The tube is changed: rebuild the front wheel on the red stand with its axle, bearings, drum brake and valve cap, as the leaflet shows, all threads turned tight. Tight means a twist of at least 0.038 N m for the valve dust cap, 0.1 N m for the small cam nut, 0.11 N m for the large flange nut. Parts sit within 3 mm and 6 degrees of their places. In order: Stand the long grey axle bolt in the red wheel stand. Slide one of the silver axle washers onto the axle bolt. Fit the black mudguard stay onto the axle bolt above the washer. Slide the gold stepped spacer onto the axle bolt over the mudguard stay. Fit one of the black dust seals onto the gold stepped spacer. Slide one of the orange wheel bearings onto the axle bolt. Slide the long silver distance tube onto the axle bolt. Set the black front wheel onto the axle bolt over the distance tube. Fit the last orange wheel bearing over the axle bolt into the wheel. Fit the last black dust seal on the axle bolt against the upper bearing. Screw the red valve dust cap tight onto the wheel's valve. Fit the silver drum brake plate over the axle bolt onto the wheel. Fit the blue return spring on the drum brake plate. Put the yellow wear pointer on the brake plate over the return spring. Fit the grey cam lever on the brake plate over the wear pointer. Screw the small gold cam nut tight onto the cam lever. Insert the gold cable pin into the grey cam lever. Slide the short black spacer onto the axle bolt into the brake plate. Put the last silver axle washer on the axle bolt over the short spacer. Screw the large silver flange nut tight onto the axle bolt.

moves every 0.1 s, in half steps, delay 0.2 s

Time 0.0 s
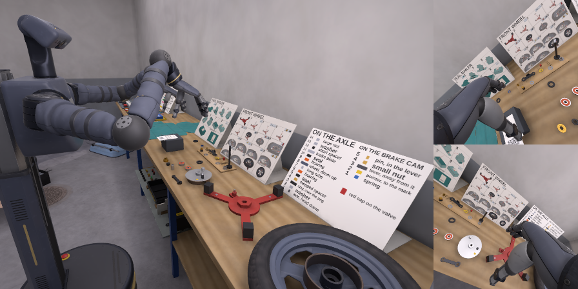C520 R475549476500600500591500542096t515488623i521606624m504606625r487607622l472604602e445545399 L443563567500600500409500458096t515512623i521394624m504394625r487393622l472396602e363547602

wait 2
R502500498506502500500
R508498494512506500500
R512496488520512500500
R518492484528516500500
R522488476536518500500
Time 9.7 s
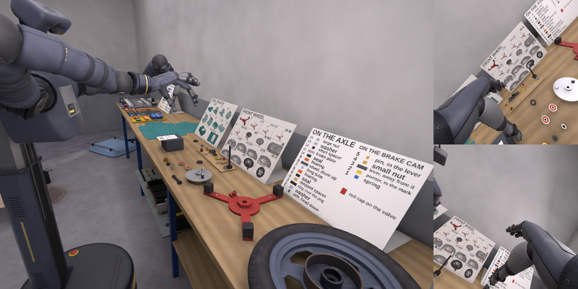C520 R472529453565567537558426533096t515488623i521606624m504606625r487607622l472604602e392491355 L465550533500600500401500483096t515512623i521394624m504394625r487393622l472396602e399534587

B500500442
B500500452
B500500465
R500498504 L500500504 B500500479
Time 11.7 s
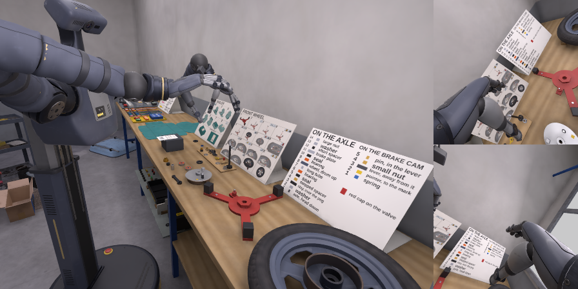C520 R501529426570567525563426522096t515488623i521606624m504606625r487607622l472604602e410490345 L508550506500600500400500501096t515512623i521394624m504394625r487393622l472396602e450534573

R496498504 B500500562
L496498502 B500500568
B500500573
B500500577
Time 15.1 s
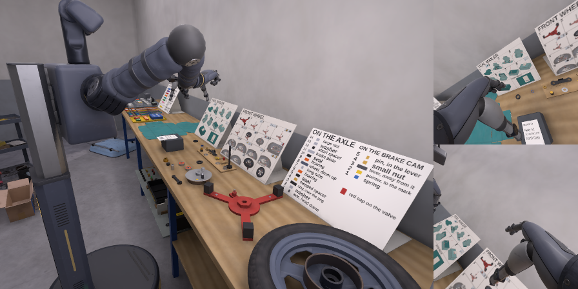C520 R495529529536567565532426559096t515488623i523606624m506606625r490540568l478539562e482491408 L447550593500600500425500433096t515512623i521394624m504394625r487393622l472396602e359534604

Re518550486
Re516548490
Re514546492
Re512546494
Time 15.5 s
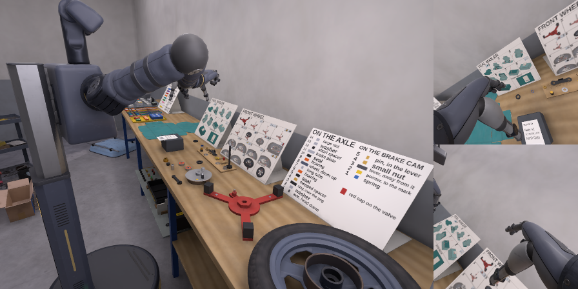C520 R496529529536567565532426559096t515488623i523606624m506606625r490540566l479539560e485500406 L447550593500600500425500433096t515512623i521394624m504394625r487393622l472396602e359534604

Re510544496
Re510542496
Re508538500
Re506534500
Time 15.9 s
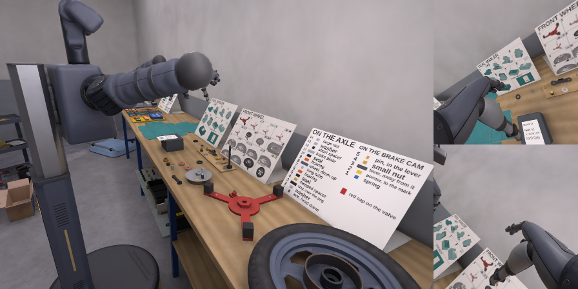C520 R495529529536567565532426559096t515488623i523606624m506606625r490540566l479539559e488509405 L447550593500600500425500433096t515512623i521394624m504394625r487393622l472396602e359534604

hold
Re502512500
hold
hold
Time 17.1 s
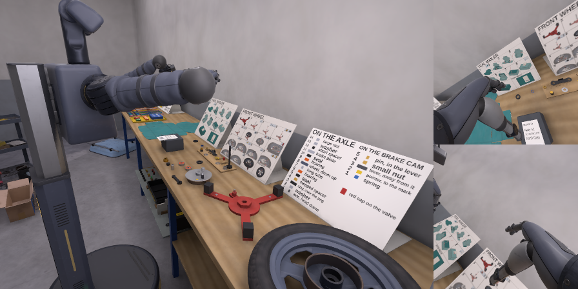C520 R495529529536567565532426559096t515488623i523606624m506606625r490540566l479539559e489514404 L447550593500600500425500433096t515512623i521394624m504394625r487393622l472396602e359534604

R534570492472492514500t500512501i501487500m500488500e492472494
R544590490464490518500t500512500i501489500m500488500e496470504
R548604488458488520500t500513500i500488500m500488500e502470518
R548608488456488520500t500512500i500488500m500488500
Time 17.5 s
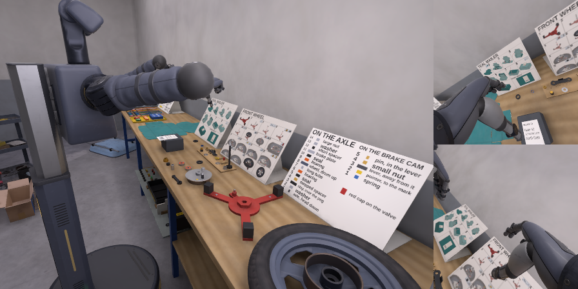C520 R502544527525582552535442574073t515502624i524588625m506592625r490540566l479539559e488510404 L447550593500600500425500433096t515512623i521394624m504394625r487393622l472396602e359535604

R544598490460490516500t500512500i500488500m500488500
R538586492466492514500t500511500i500488500m500488500
R536580492468492512500t500510500i500493500m500488500e504444576
R536576492468492510500t500509500i500495500m500495500e510478570
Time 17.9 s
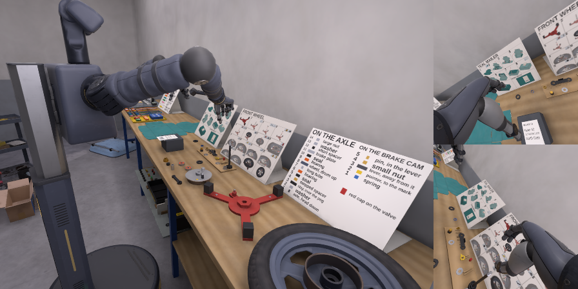C520 R511567524510596527534471590041t515517624i524572625m506576625r490540566l479539559e489499415 L447550593500600500425500433096t515512623i521394624m504394625r487393622l472396602e359534604

R536574492468492510500t500503500i500497500m500495500e518516556
R528564494474492510500t500504500m500496500
R518546496482494506500t500502499i500498499m500498499
R508526496490496502500t501511497i499494498m500495498r500501498l500501498
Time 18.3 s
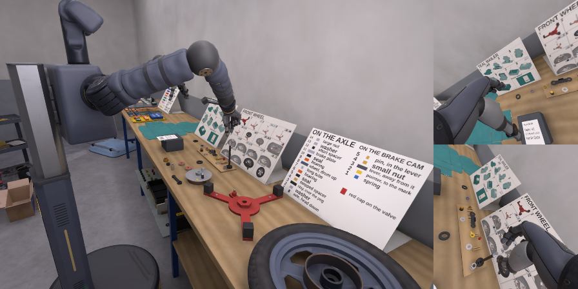C520 R518583522501600505529495595027t515525625i524567625m506567625r490540566l479539559e492500428 L447550593500600500425500433096t515512623i521394624m504394625r487393622l472396602e359535604

Rt500502500i500499500m500499500r500501500l500501500
R498500500498500500500t500506499i500498500m500496499r500500499l500500499
Rt501511497i499495499m500494498r500500497l500500498
Rt500497501i500502501m500502501r500500501l500500501
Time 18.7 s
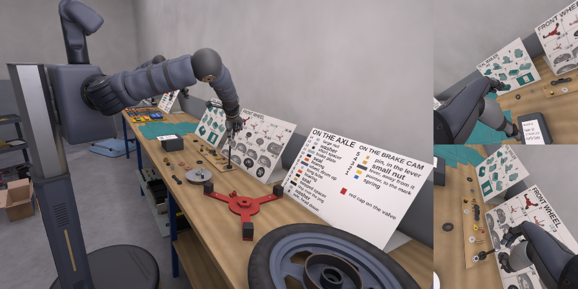C520 R519586521500600500528500596018t515531623i524564625m506564624r490540565l479539559e493502430 L447550593500600500425500433096t515512623i521394624m504394625r487393622l472396602e359535604

hold
hold
R500502502502510500500
R502508508500520500500
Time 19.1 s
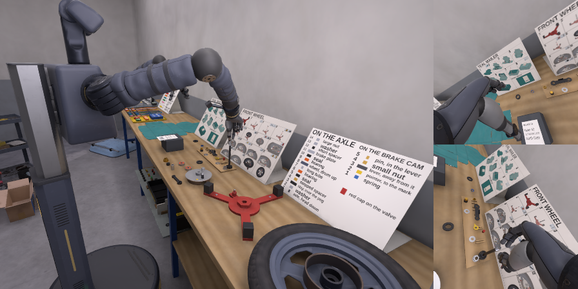C520 R519586521500600500528500596021t515529624i523565626m506566625r490540566l479539560e493502430 L447550593500600500425500433096t515512623i521394624m504394625r487393622l472396602e359535604

R500512510500522498500
R500516508500518498500
R500518504500512500500
R500524500e504508514
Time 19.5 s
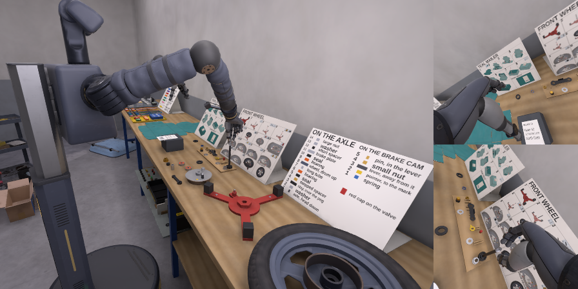C520 R519589523500600500542500591022t515528624i524565626m506566625r490540566l479539560e491495438 L447550593500600500425500433096t515512623i521394624m504394625r487393622l472396602e359535604

R500526500e508520504
R502524500e508520500
R500514500
hold
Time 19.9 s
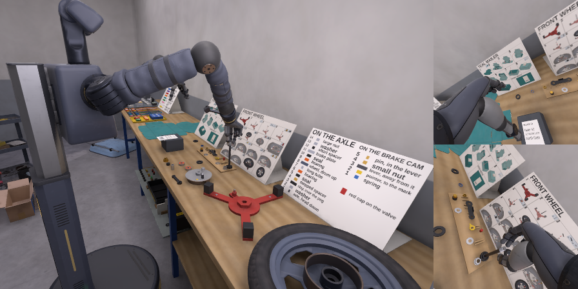C520 R520595523500600500543500590022t515528624i524565626m506566625r490540566l479539560e493498440 L447550593500600500425500433096t515512623i521394624m504394625r487393622l472396602e359534604

hold
R500498500
Rt500505500i500494500m500495500
hold
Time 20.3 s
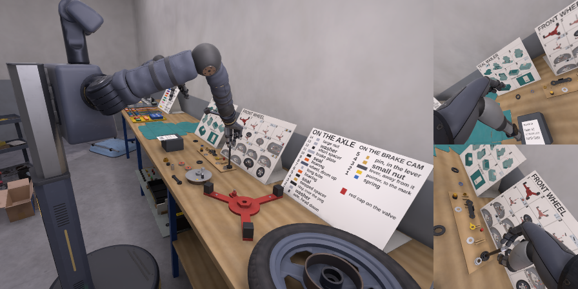C520 R519595523500600500543500590022t515528624i524565626m506566625r490540566l479539560e493498440 L447550593500600500425500433096t515512623i521394624m504394625r487393622l472396602e359534604

Rt500505500i500493500m500495500
Rt500504500i500494500m500495500
Rt500504500i500494500m500495500
Rt499504500i500493500m500494500
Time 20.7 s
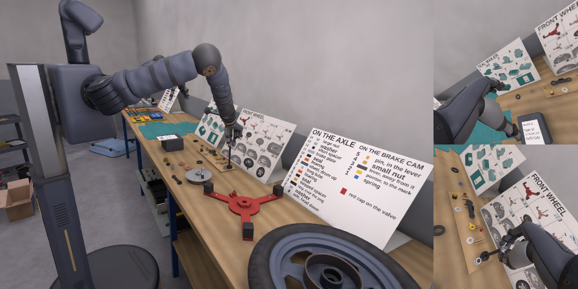C520 R520595523500600500543500590008t516535624i524557626m506559626r490540566l479539560e493498440 L447550593500600500425500433096t515512623i521394624m504394625r487393622l472396602e359534604

Rt499505500m500494500
Rt500499500i500498499m500494500
Rt501504498i499496498m500499498l500500499
Rt501507497i499496498m500499498r500500497l500500497
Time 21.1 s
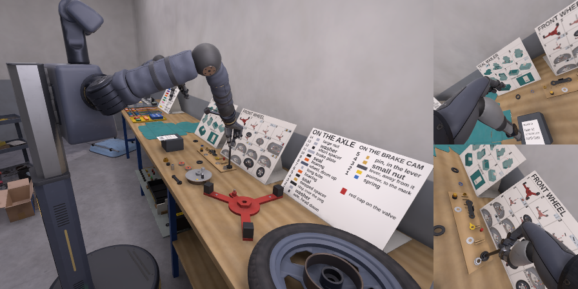C520 R520595523500600500543500590002t515535625i524551626m506553626r490540566l479539560e493498440 L447550593500600500425500433096t515512623i521394624m504394625r487393622l472396602e359534604

Rt501509497i500498499
Rt502509498m500498499r500500497l501500497
Rm500497499r500500497l501501498
Rl500501498
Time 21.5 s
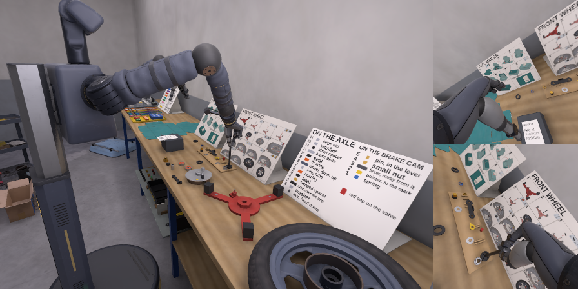C520 R520595523500600500543500590000t514536624i524549625m506554625r490540563l479539557e493498440 L447550593500600500425500433096t515512623i521394624m504394625r487393622l472396602e359534604

Rr500500497l500501498
R500492500
R500476500
R502468488502498500500t502509498r499501499l500500499
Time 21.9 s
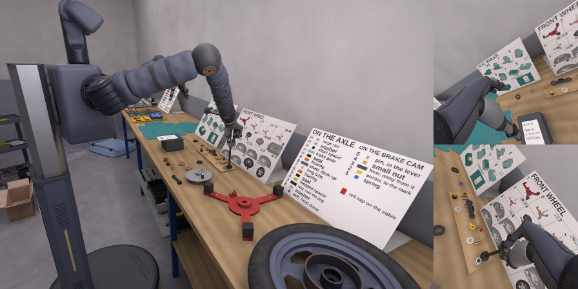C520 R520594523500600500543500590000t514537624i524549625m506554625r491540559l479541554e493498439 L447550593500600500425500433096t515512623i521394624m504394625r487393622l472396602e359534604

R502470468500496500500
R506476442500492500500t502509497m500496498
R510480416500488500500t503510497r500501499
R512482396500486500500t503511497m499495498r500501498l500501499
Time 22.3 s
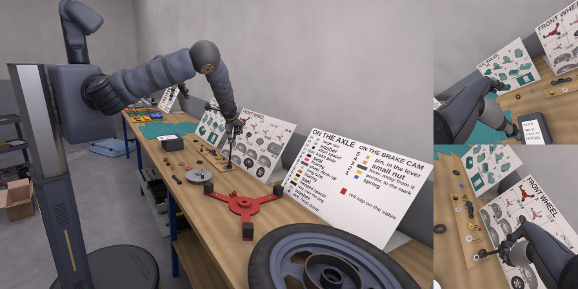C520 R521588514501600500539499592000t514537624i524548625m507554625r490541559l478541553e492498429 L447550593500600500425500433096t515512623i521394624m504394625r487393622l472396602e359534604

R512480384500484500500l500501498
R512482380500482502500t502510497r500501498
R512488380500482502500m500494497
R512496380498484500500t501508497i499497499m500496498r500501499
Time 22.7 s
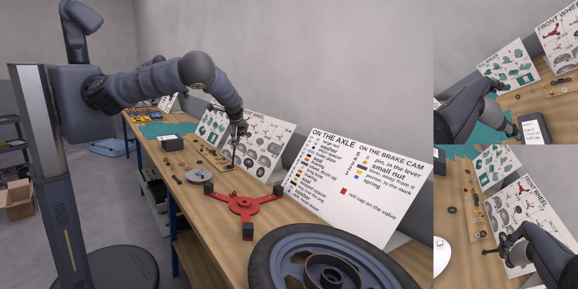C520 R523584492501600501529499596000t515539624i524548625m506554626r490542557l478542551e486509401 L447550593500600500425500433096t515512623i521394624m504394625r487393622l472396602e359534604

R512502380498484500500
R514506380498484502500
R514512380498486502500
R514514386498488500500
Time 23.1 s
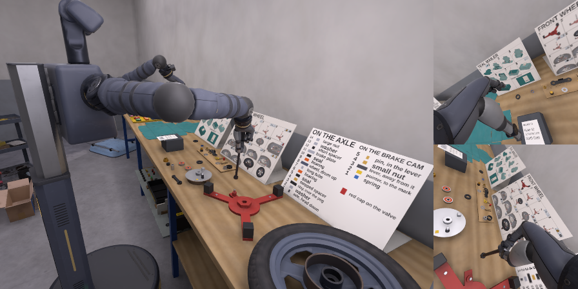C520 R526584466501600501517499598000t515538624i523547625m506554626r490543556l478542551e474527381 L447550593500600500425500433096t515512623i521394624m504394625r487393622l472396602e359534604

R512516396498488500500e464552476
R510512416498490502500
R506508440496494502500
R506504466496496500500
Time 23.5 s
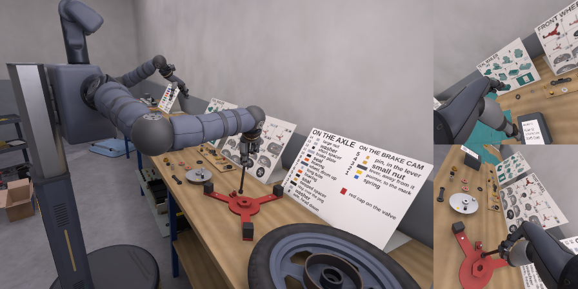C520 R529587444500600502509498600000t515539624i523547625m506554626r490543556l478542551e465540375 L447550593500600500425500433096t515512623i521394624m504394625r487393622l472396602e359535604

R502502486
hold
R500498500
hold
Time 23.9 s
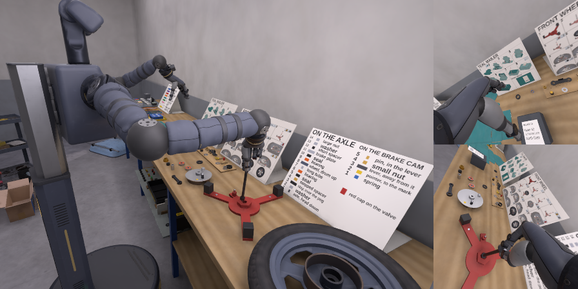C520 R529588439500600500507500600000t515539624i523547625m506554626r490543556l478542551e464542374 L447550593500600500425500433096t515512623i521394624m504394625r487393622l472396602e359534604

hold
R502500500500506500500
R502500500500510500500
R502500500500512500500
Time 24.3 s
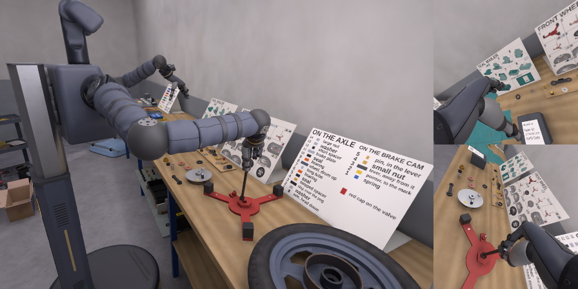C520 R530588439500600500509500600000t515539624i523547625m506554626r490543556l478542551e464542374 L447550593500600500425500433096t515512623i521394624m504394625r487393622l472396602e359534604

R502500500500512500500
R502502500500512500500
R502502500500512500500
R502500500500512500500
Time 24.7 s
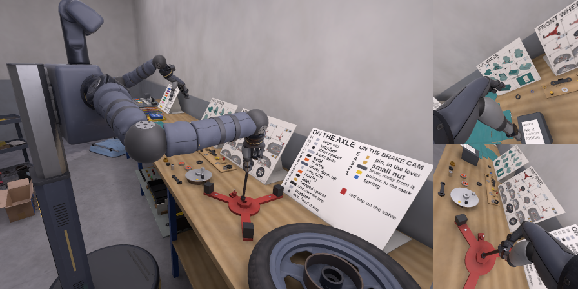C520 R530588439500600500517500598000t515539624i523547625m506554626r490543556l478542551e462543374 L447550593500600500425500433096t515512623i521394624m504394625r487393622l472396602e359534604

R502500502500510500500
R502500502500510500500
R502500500500512500500
R502500500500512498500
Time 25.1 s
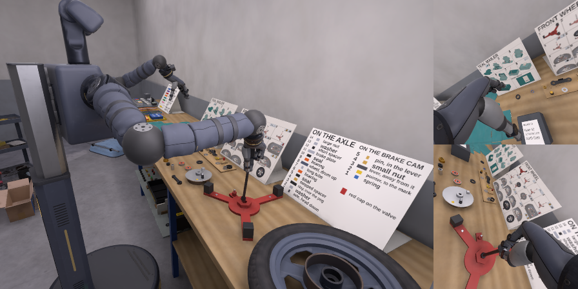C520 R531589440500600500526500597000t515539624i523547625m506554626r490543556l478542551e461544373 L447550593500600500425500433096t515512623i521394624m504394625r487393622l472396602e359534604

R502502500500510498500
R502504500500506500500
R500506500
R500508502
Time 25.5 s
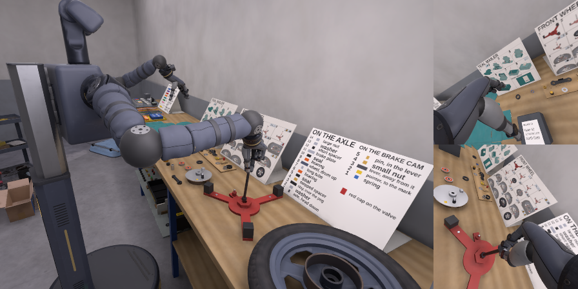C520 R531590440500600500533500595000t515539624i523547625m506554626r490543556l478542551e460545373 L447550593500600500425500433096t515512623i521394624m504394625r487393622l472396602e359534604

R500508500
R500508500
R498508500
R496506500
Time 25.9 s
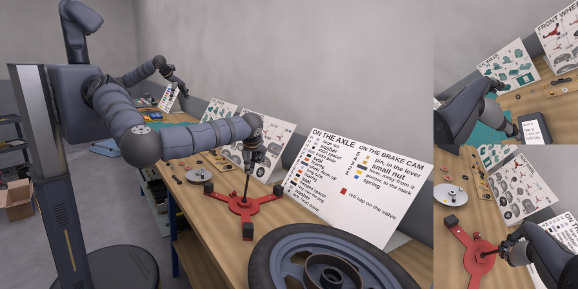C520 R531592440500600500533500595000t515539624i523547625m506554626r490543556l478542551e460545373 L447550593500600500425500433096t515512623i521394624m504394625r487393622l472396602e359534604

R494504502
R492504502
R492502502
R494502500
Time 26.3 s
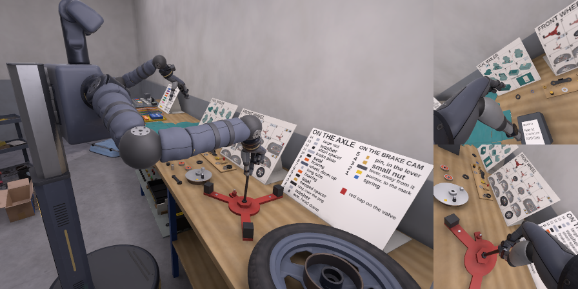C520 R530593440500600500533500595000t515539624i523547625m506554626r490543556l478542551e459546373 L447550593500600500425500433096t515512623i521394624m504394625r487393622l472396602e359534604

R496502500
hold
hold
Rt501506498i499498499m500497498
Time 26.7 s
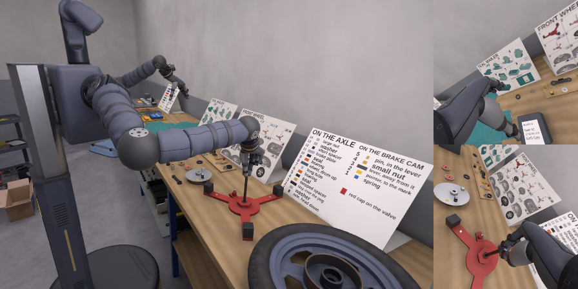C520 R530593440501600500533500595000t515539624i523547625m506554626r490543556l478542551e459546372 L447550593500600500425500433096t515512623i521394624m504394625r487393622l472396602e359534604

Rt500502500i500499500m500499500
Rt500499500i500501500m500501500
Rt500498500i500503501m500502500
Rt501497500i500505502m500503500
Rt501496500i501505501m500504500
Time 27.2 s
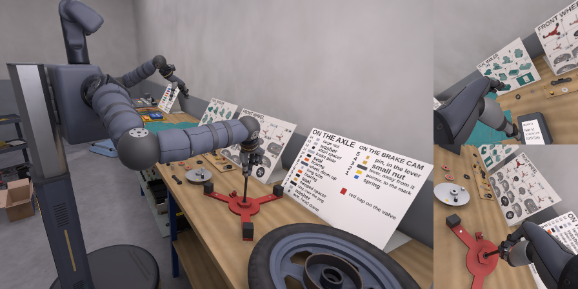C520 R529593440500600500533500595000t514536625i523547625m505556626r490543556l478542551e459546372 L447550593500600500425500433096t515512623i521394624m504394625r487393622l472396602e359534604

Rt501489500i501516500m500512500r500498504l501498502
Rt500493500i500520498m501512499r500499503l501497503
Ri500517500m501507500r500498507l500498505
Ri500506501m501500500
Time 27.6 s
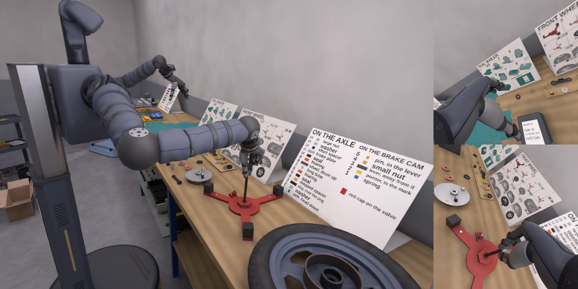C520 R529593440500600500533500595017t515529625i524558625m506565626r490541558l478540552e459546372 L447550593500600500425500433096t515512623i521394624m504394625r487393622l472396602e359534604

Ri500499501m500498500r500500504l500500502
Rr500500502l501500502
Rr500500502
Rl501500502
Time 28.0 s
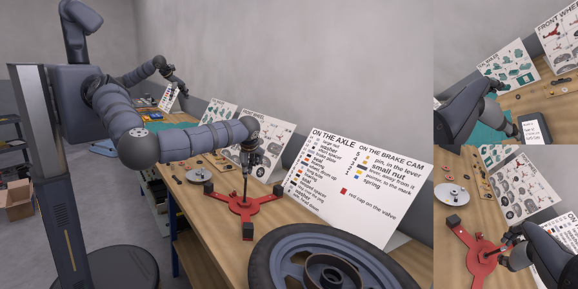C520 R529593440500600500533500595025t515527625i524567626m506567625r490540565l479539557e459546372 L447550593500600500425500433096t515512623i521394624m504394625r487393622l472396602e359534604

Rr500500501l500500502
R500498500
R500484500
R506468498e504488500
R522458492e514480504
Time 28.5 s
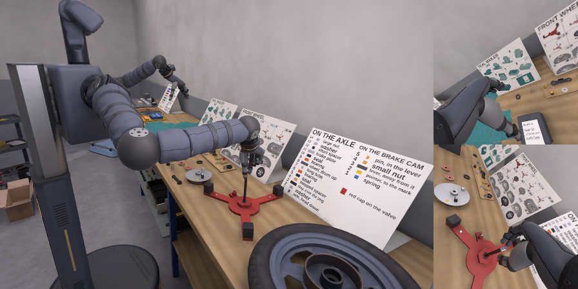C520 R530591440500600500533500595025t515527625i524567625m506567625r490540566l479539559e459546372 L447550593500600500425500433096t515512623i521394624m504394625r487393622l472396602e359534604

R536458486e524476510
R548458484e530468514
R552462484
R544472486
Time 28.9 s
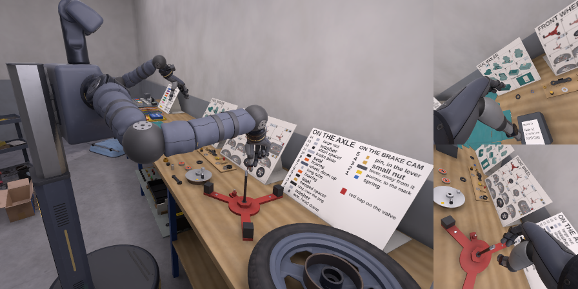C520 R537583437500600500533500595025t515527625i524567625m506567625r490540566l479539560e464541374 L447550593500600500425500433096t515512623i521394624m504394625r487393622l472396602e359534604

R528480490500502500500
R514490494
R504496498
hold
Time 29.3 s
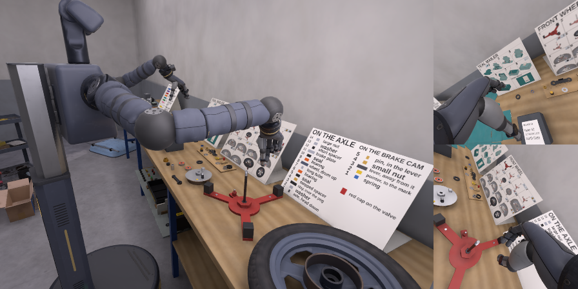C520 R544578435500600500533500594025t515527625i524567625m506567625r490540566l479539560e468536377 L447550593500600500425500433096t515512623i521394624m504394625r487393622l472396602e359534604

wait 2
Rt500496501i500505502m500496498
Rt500484502i498518503m499484486
Rt500471500i497530500m499479469
Rt501468498i494530496m500483459
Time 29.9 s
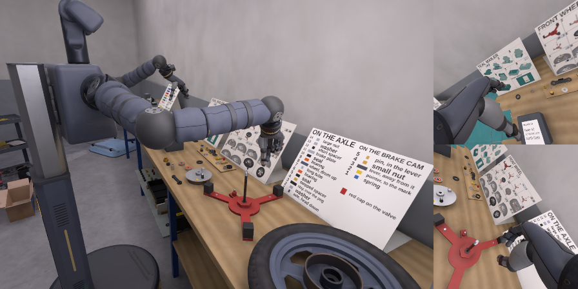C520 R544578435500600500533500594031t515522626i523575628m506560620r490540566l479539560e468535377 L447550593500600500425500433096t515512623i521394624m504394625r487393622l472396602e359534604

Rt500476497i494520496m501493467
Ri495509497m501498485
Rt500496499m500500494
Rm500500497
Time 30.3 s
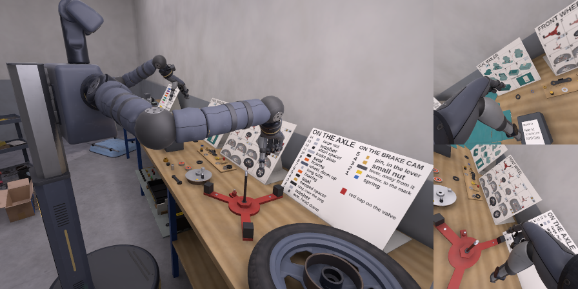C520 R544578435500600500533500594070t515488623i516604624m506543577r490540566l479539560e468536377 L447550593500600500425500433096t515512623i521394624m504394625r487393622l472396602e359534604

hold
hold
Re502518504
Re498530504
R500500500e500530506
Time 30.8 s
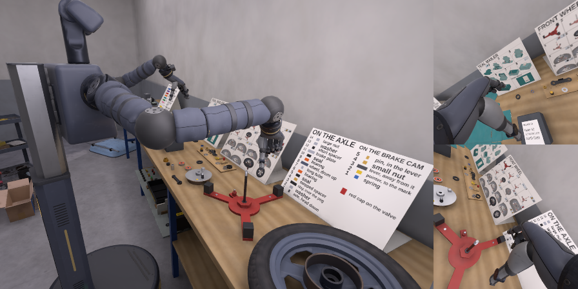C520 R544578435500600500533500594070t515488623i515603625m506543574r490540566l479539560e468537377 L447550593500600500425500433096t515512623i521394624m504394625r487393622l472396602e359534604

Re502530508
Re502534510
Re504538514
Re504538516
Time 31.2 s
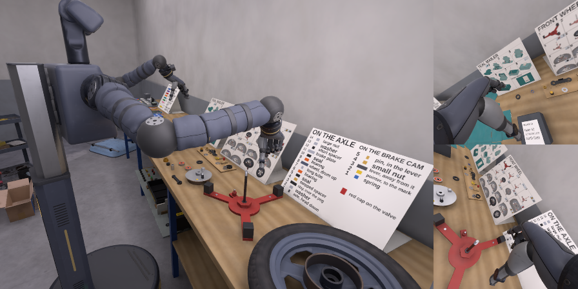C520 R544578435500600500533500594070t515488623i515603625m506543574r490540566l479539560e468544379 L447550593500600500425500433096t515512623i521394624m504394625r487393622l472396602e359535604

Re504542520
Re504546524
Re504534520
hold
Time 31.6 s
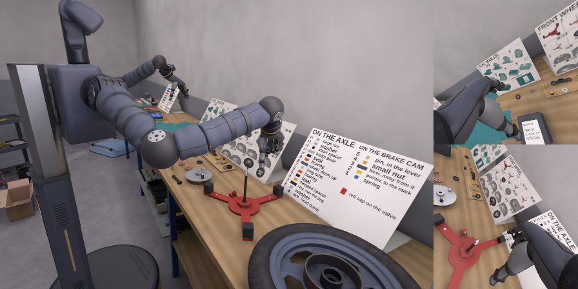C520 R544578435500600500533500594070t515488623i515603625m506543574r490540566l479539560e469553383 L447550593500600500425500433096t515512623i521394624m504394625r487393622l472396602e359534604

hold
R498500504t500501500i500499500
R490506522500500502500t500509502i500491501
R482512544502500504500t500514501i500489500
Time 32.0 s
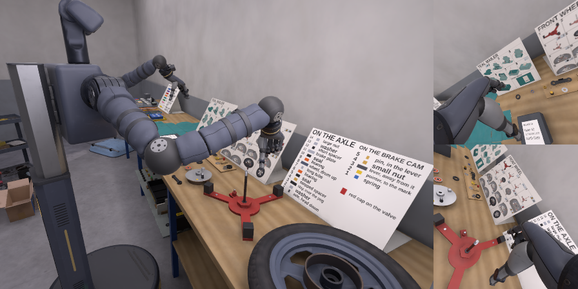C520 R543578435500600500533500594069t515488623i515602625m506543574r490540566l479539560e469555384 L447550593500600500425500433096t515512623i521394624m504394625r487393622l472396602e359534604

R472522572504500506500t500514499
R466528592504500508500t500511494i500497497
R460532606504500510500t500510488i500492487
R456532612506500510500t501511484i501488482
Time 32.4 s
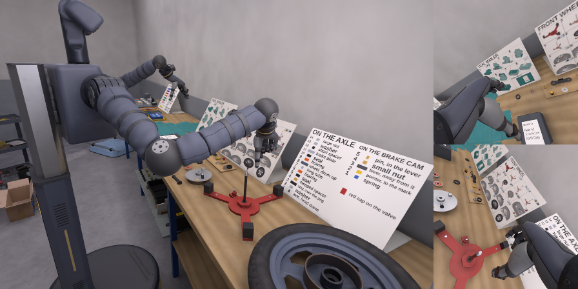C520 R539582447496600502533500594048t515503624i515590626m506543574r490540566l479539560e470558387 L447550593500600500425500433096t515512623i521394624m504394625r487393622l472396602e359534604

R456534614506500510500t501512488i501490485
R456534614506500508500t501511494i501491494
R456534616506502508500t500502499i500499500
R454534616506502510500t500504499i500496499m500500497r500500497l500501498
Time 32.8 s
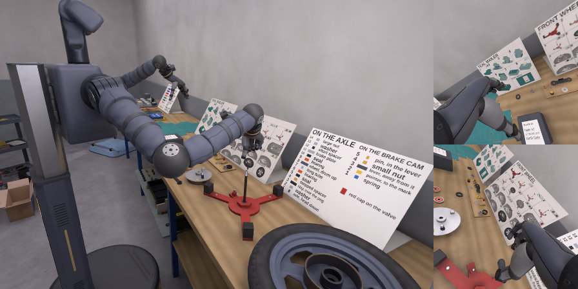C520 R528590475488599505533499594024t517520607i516575608m506543574r490540566l479539560e474564395 L447550593500600500425500433096t515512623i521394624m504394625r487393622l472396602e359534604

R454534614506500510500t500502500i500497500m500501500r500500501l501500500
R456534614506500510500r500500501l500500501
R456534614506500510500t500499499i500498499m500500501r500500501l500500501
R456534614506500510500t500500499i500499500
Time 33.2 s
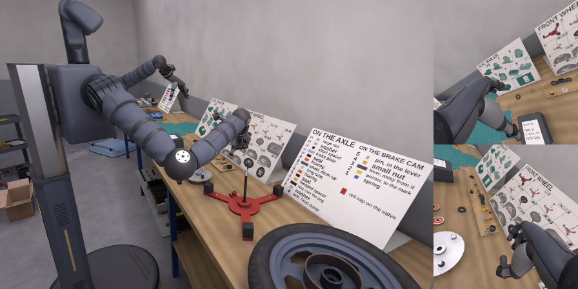C520 R519597497481598508534499594019t517523607i517571608m506544573r490540565l479539559e477574411 L447550593500600500425500433096t515512623i521394624m504394625r487393622l472396602e359534604

R456540610504502508500t500501499i500498499
R460550604504502506500t500504499i500496499m500500497r500500497l501500497
R468566584504500504500t500500501i500501500m500500501r500500501l501500500
R474574560502500504500t500499501m500500501r500500501l500500501
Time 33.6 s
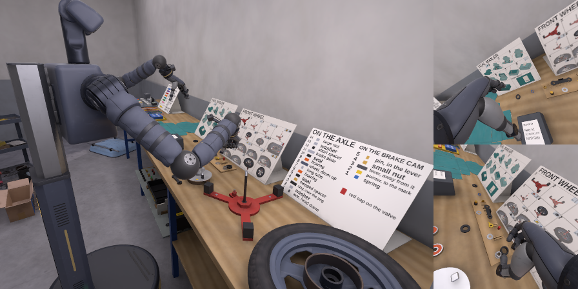C520 R509606522474596511534498594018t517523606i517569607m506543574r490540566l479539559e476582429 L447550593500600500425500433096t515512623i521394624m504394625r487393622l472396602e359534604

R484566536
R492548518
R496524506
hold
